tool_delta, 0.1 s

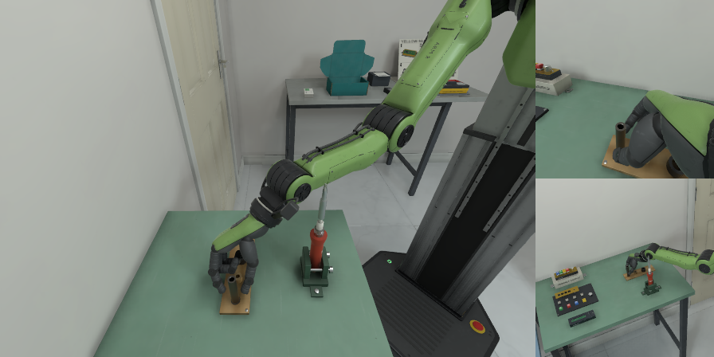R -75 425 257, -2 86 -51, -100 0 4, 15, tips 15 26 125, 15 68 125, 6 43 74, -10 40 66. Base. Camera 473, -1 57 82, 100 2 0

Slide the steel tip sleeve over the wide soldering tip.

R498500506500500500501t501500500i500500500m500500500r500500500 B500500500
